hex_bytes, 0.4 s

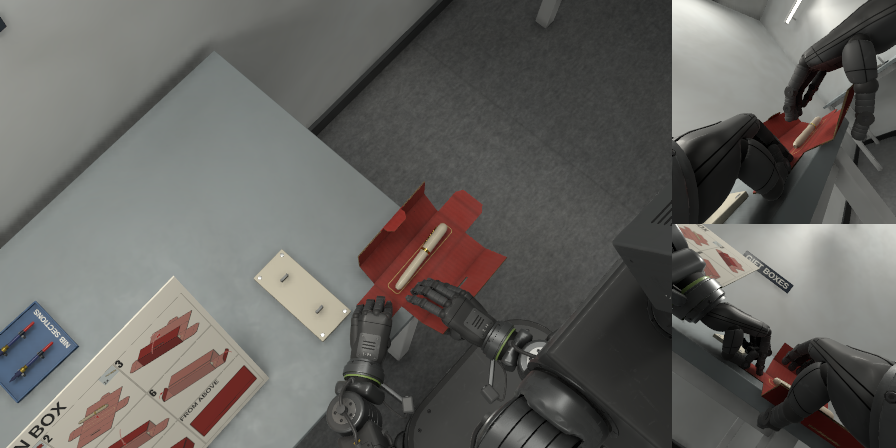R 128 1443 336, -62 70 35, -54 -71 46, 67, tips 13 0 105, 18 79 105, 3 79 106, -11 80 102, -23 79 90. L 66 1460 347, 21 69 69, -7 71 -70, 0, tips 18 -37 67, 14 -43 105, 5 -37 62, -9 -34 56, -19 -33 50. Base. Camera 1467, -1 95 32, 100 1 0

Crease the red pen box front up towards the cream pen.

8018D18118008008002B4800800800800800800800800800800800800800800800800800800800800800FFF800800800800800800800800800800800800800800800800800800
